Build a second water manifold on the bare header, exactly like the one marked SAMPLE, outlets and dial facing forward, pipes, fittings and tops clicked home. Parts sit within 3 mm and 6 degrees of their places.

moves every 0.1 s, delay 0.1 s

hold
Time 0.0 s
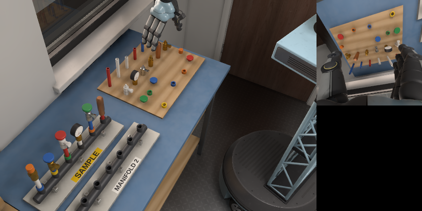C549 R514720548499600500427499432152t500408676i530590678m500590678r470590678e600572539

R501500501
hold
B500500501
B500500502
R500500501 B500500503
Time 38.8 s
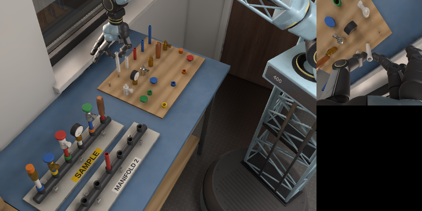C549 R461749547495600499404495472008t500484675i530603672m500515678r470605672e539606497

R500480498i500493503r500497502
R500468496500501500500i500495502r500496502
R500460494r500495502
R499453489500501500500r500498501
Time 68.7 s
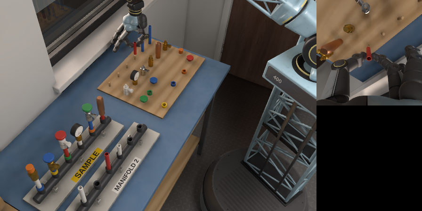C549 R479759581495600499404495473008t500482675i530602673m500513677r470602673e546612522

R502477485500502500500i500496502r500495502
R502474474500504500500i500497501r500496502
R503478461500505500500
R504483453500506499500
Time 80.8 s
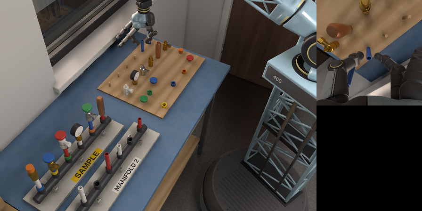C549 R488767597495600498404495473030t500472676i530623659m500525678r470625657e549621533

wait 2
R501501500t500504500i500502498m500496500
R501502501t500505500m500495500
Rt500505500m500495500
Rt500505500m500494500
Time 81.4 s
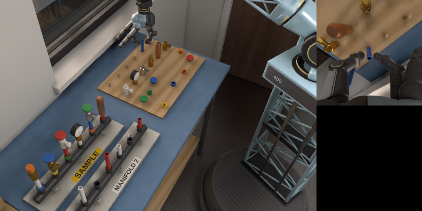C549 R489768598495600498404495473022t500476676i530622660m500521678r470625657e549621533

Rt500505500m500495500
Rt500505500m500494500
Rt500505500m500494500
Rt500501500m500499500
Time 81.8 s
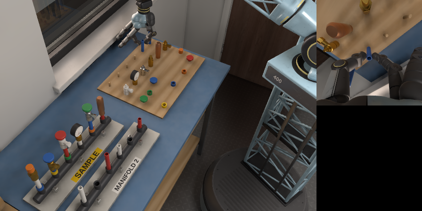C549 R489768598495600498404495473012t500481676i530622660m500516679r470625657e549621533

R500494499t500510496i500501499m500483493r500497503
R500489499t500521490i500498502m500467482r500493506
R500485500t500529485i500494505m500457473r500493506
R501484500i500492506r500492506
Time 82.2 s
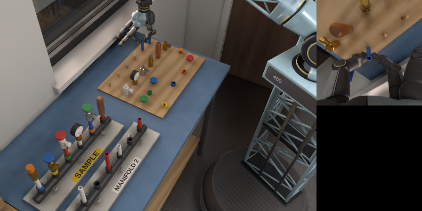C549 R488764598495600498404495473008t500482675i530619662m500514678r470619661e549619532

R501486500t500528485i500491507m500458474r500492506
R500489500t500528486i500493505r500492506
R500494500i500493505r500492505
R500498500i500496502r500492505
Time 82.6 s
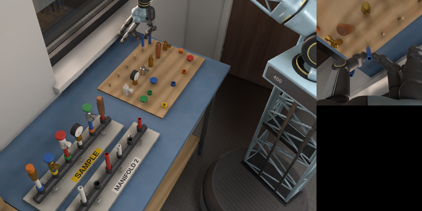C549 R489759598495600498404495473008t500483675i530610669m500514678r470610668e550615532

Ri500497502r500492505
Rr500492505
R500499499i500496502r500492504
R499492495i500497501
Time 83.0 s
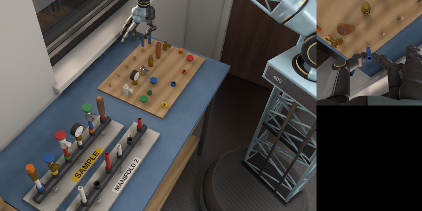C549 R489759598495600498404495473008t500483675i530606671m500514678r470601674e550615531

R498485489
R496482478i500496502r500496501
R495483467i500494503
R493485458500500500500e496477470
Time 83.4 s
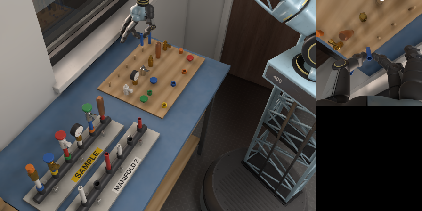C549 R487752589495600498404495473008t500483675i530601674m500514678r470595676e551607525

R492486452i500495502
R491487448
R491487448i500497501
R491487448
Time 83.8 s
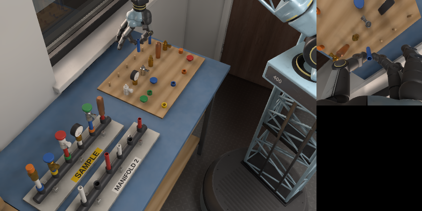C549 R484747567495600499404495473008t500483675i530596676m500514678r470594676e550598511

R491487449
R491487449
R492487449499500500500
R491486449
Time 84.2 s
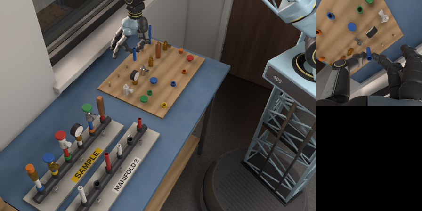C549 R480741544495600498404494473008t500483675i530595676m500514678r470594676e550590497

R491487449
R491487448
R491487448500499500500
R491487449e503489466
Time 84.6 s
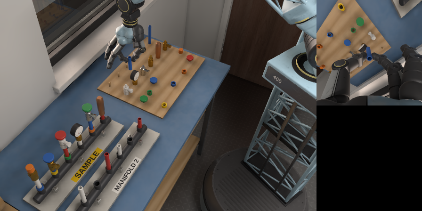C549 R476735522494600498404494472008t500483675i530595676m500514678r470594676e552584483

R492487449e503490466
R491487449e505491468
R491488449499500500500e506493470
R491487449e506493471
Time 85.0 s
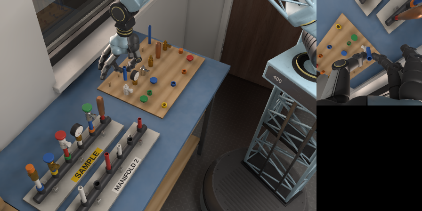C549 R473730499494600498404494472008t500483675i530595676m500514678r470594676e554580468

R491487449
R491488448
R491488448
R491488449
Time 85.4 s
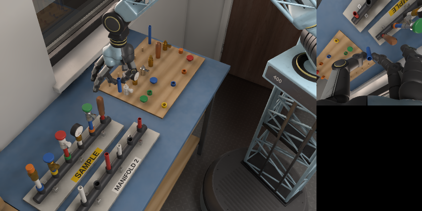C549 R469724476494600498404494472008t500483675i530595676m500514678r470594676e557577456

R491488449
R491490448
R491491448500500501500
R490493448
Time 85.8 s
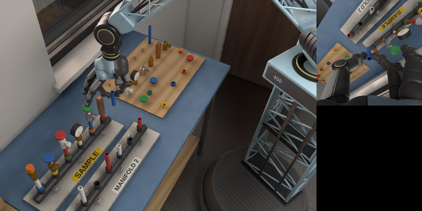C549 R465720454494600498404493472008t500483675i530595676m500514678r470594676e559577444

R491494448
R491497448
R490499447
R490502447
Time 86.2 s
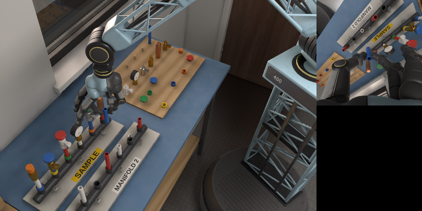C549 R461718431493600498404493472008t500483675i530595676m500514678r470594676e560580433

R491505448
R491511449
R492517451e495521472
R492525455499499501500
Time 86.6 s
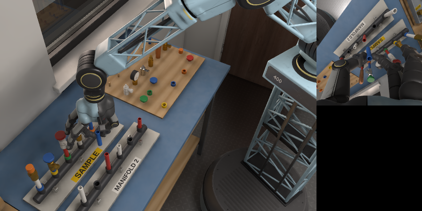C549 R458723408494600498404493472008t500483675i530595676m500514678r470594676e558588421

R493530460
R495534470
R496535480
R498533489
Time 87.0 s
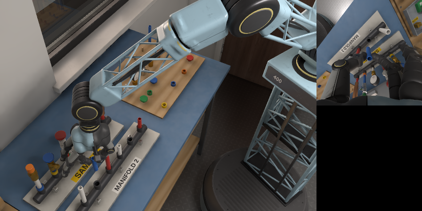C549 R456737394493600497404493471008t500483675i530595676m500514678r470594676e553600413

R499528494
R500522497
R500516498
R500509500
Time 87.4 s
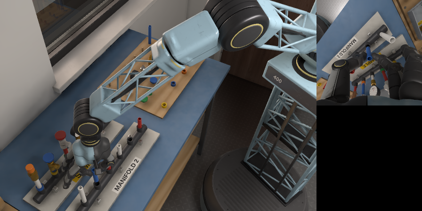C549 R455747392493600497404493471008t500483675i530595676m500514678r470594676e550607412

hold
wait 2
R500500500
hold
hold
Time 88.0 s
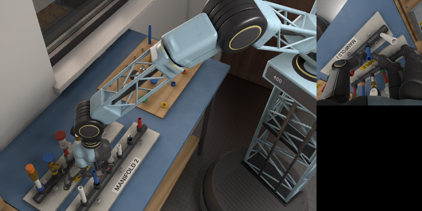C549 R455748392493600497405492471008t500483675i530595676m500514678r470594676e550607412

R499500501
hold
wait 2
R501503500
R501506500
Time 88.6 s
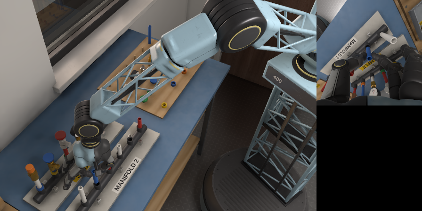C549 R455748392493600497405492471008t500483675i530595676m500514678r470594676e550607412

R501508500
R501507500
R500507500
R500507500
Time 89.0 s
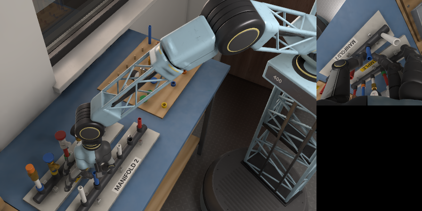C549 R455751392493600497404492471008t500483675i530595676m500514678r470594676e549609412

R500509500
R500509500
R500509500
R501509500t500527487m500457473
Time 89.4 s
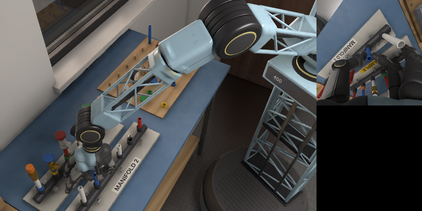C549 R455755392493600497404492471008t500483675i530595676m500514678r470594676e547611411

R501508500
R500507500
R500509500
R501512500500501500500
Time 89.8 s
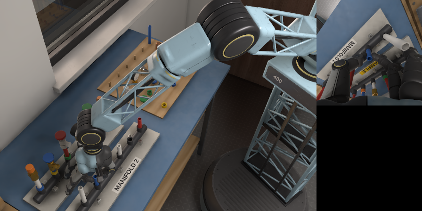C549 R455757393493600497405492471008t500483675i530595676m500514677r470594676e547613411

R501512500
R501511500500500500500t500527486m500458474
hold
hold
